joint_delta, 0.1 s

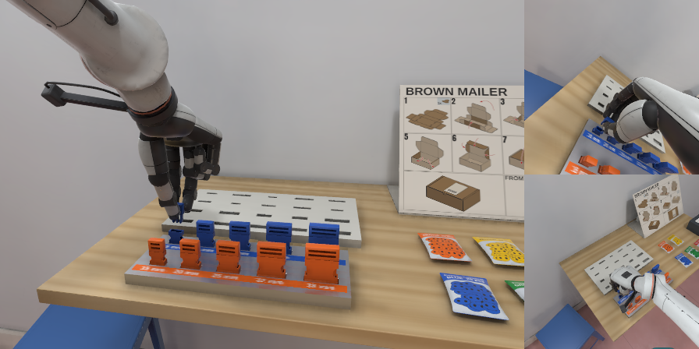R joints 21 -5 125 20 24 -41, 573 -131 87, 7 -1 -100, 99 -12 7, 6, tips 22 51 176, 34 79 178, 9 78 178, -15 61 79, -31 60 72. Torso joints 345. Base. Camera 3 -318 318, 95 7 -30, 7 -100 -1

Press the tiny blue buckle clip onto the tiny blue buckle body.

R498502501494497508494t501513496i499495498m500494497r500501500l501500500
